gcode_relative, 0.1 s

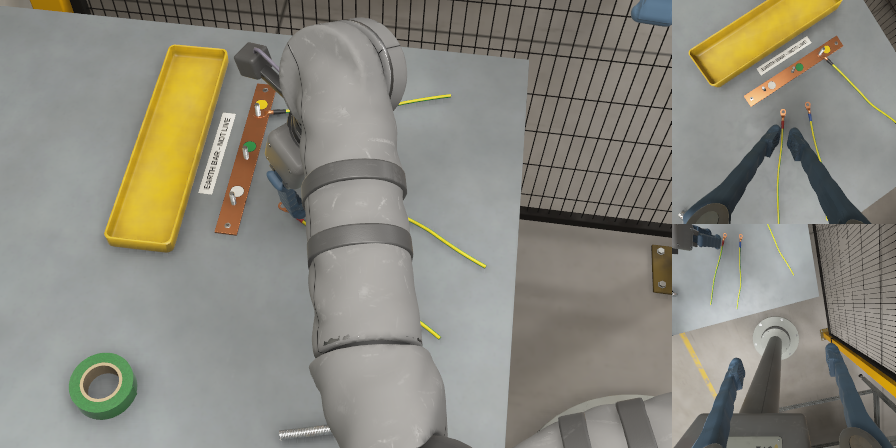R 327 -94 294, 0 0 -100, 17 -99 0, 124. L 583 109 60, 25 -13 -96, -48 -88 0, 12. Camera 323 575 807, 24 -50 -83, -91 -41 -2

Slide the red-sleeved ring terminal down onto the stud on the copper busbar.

T2 G91 G1 X0.1 Y-0.5 Z-2.5 A-0.1 B-0.3 C1.2 S11.8
